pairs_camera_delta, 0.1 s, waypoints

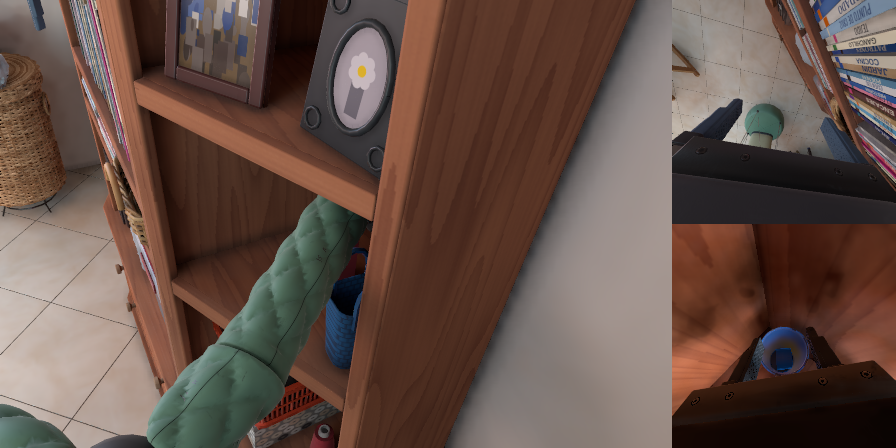R 163 90 834, 62 74 25, -18 45 -88, 60. L -672 -429 1076, -8 76 64, 96 23 -16, 110. Camera 754, 7 -76 -64

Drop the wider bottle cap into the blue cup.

R: position x=+4 y=-16 z=-3 rotation rx=-1.3 ry=+4.5 rz=-4.8 | L: position x=+0 y=+0 z=+1 rotation rx=+0.0 ry=+0.0 rz=-0.1
